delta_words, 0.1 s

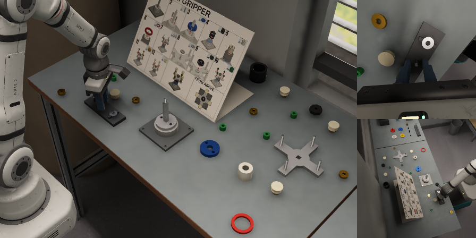R -241 1035 1098, -1 100 -1, -24 -1 -97, 25. Base. Camera 1068, 0 71 70, 100 0 0

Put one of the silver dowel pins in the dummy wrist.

R right 0 close 25
